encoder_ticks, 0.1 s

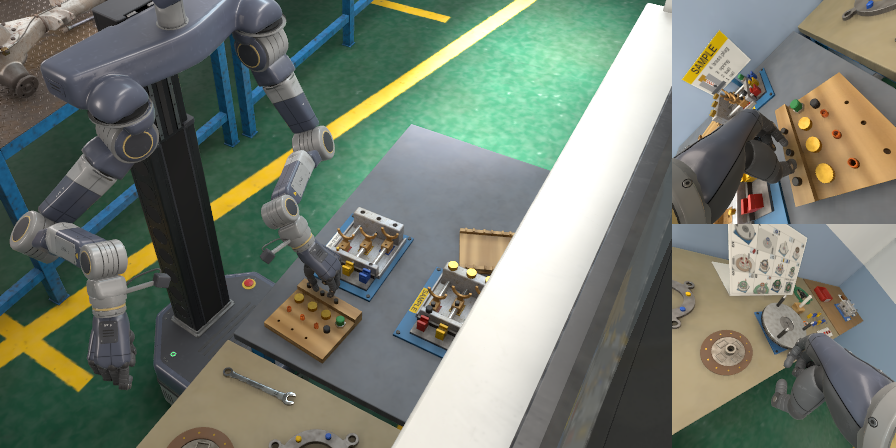R joints 107 54 -77 111 34 -83 39, 356 -521 222, 0 0 -100, 67 -75 0, 10, tips 18 29 106, 18 65 108, 6 43 74, -10 40 66, -21 39 59. L joints 6 26 -70 85 -11 -84 71, 437 -28 48, -1 4 -100, -99 -11 0, 12, tips 15 -27 125, 15 -66 126, 6 -43 75, -10 -40 66, -21 -39 60. Torso joints 619. Base. Camera 1122 -849 1358, -43 55 -71, 80 60 -2
3262,2657,1167,3312,2437,1100,2489,10,18,29,106,18,65,108,6,43,74,-10,40,66,-21,39,59,2112,2342,1247,3018,1920,1098,2857,12,15,-27,125,15,-66,126,6,-43,75,-10,-40,66,-21,-39,60,619,0,0,2048

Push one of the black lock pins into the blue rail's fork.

3262,2657,1167,3312,2437,1100,2489,10,18,29,106,18,65,108,6,43,73,-10,40,66,-21,39,59,2112,2343,1247,3017,1920,1099,2857,10,15,-31,125,15,-63,126,7,-43,74,-10,-40,66,-21,-39,60,619,0,0,2048
